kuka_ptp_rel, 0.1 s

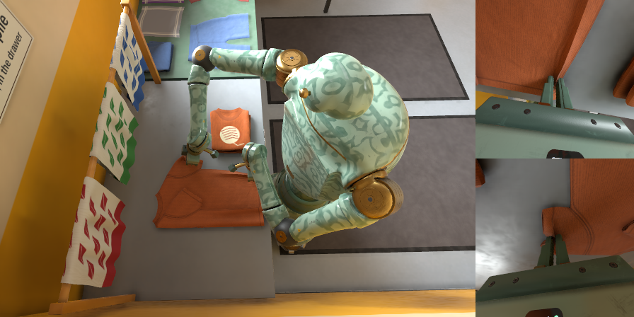R joints 93 45 -116 107 -149 76 -102, 508 -264 817, 32 -13 -94, 38 93 0, 7. L joints 50 -1 -83 105 93 -135 124, 284 -91 814, 1 1 -100, -38 -93 -1, 7. Torso joints 312. Base. Camera 494 265 1896, -16 -38 -91, -92 40 -1

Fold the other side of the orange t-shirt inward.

R: PTP_REL {A1 -0.12, A2 -0.06, A3 0.15, A4 -0.05, A5 -0.03, A6 -0.18, A7 0.18}
R: GRIP(5.8)
L: PTP_REL {A1 0.02, A2 0.22, A3 0.00, A4 0.22, A5 0.06, A6 0.01, A7 0.01}
L: GRIP(5.5)
